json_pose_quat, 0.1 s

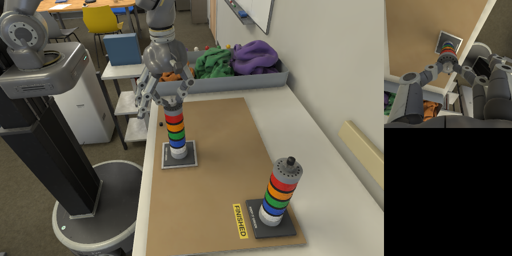R 495 -220 263, 0 0 -100, -96 -27 0, 22, tips 0 -24 175, 30 99 175, 0 21 178, -30 95 176. Base. Camera 520 -766 626, 4 75 -67, 99 -10 -5
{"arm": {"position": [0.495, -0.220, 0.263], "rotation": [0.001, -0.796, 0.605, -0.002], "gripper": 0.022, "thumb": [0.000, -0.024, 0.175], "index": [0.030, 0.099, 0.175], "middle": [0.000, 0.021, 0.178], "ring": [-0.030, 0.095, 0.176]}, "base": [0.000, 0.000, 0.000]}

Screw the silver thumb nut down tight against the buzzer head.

{"arm": {"position": [0.495, -0.219, 0.264], "rotation": [0.000, -0.640, 0.769, -0.002], "gripper": 0.006, "thumb": [0.000, -0.018, 0.173], "middle": [0.000, 0.009, 0.174]}}
